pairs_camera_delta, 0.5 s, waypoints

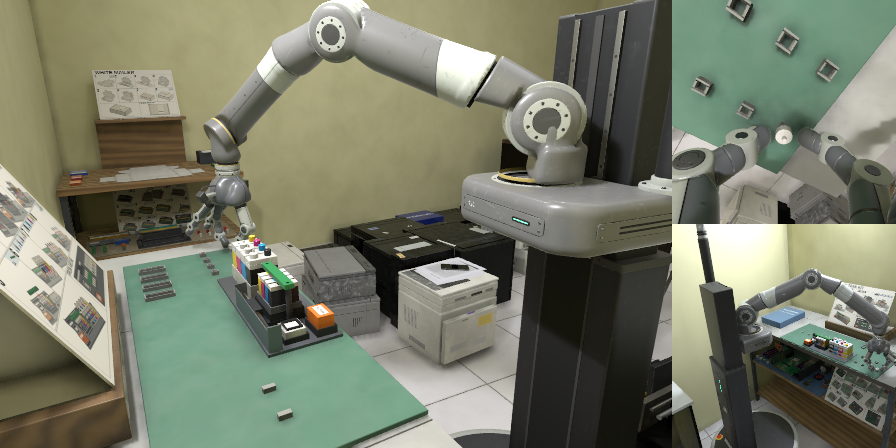R -269 45 1160, -2 95 31, -84 -18 51, 25, tips 0 -25 176, 30 125 157, 0 23 178, -30 124 157. Camera 394, -3 -96 -28

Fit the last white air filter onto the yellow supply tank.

position x=+0 y=+0 z=+0 rotation rx=+0.0 ry=+0.0 rz=+0.1 grip=-10 thumb thumb_x=+0 thumb_y=+6 thumb_z=+0 index index_x=+0 index_y=+0 index_z=+0 middle middle_x=+0 middle_y=-5 middle_z=+0 ring ring_x=+0 ring_y=+0 ring_z=+1
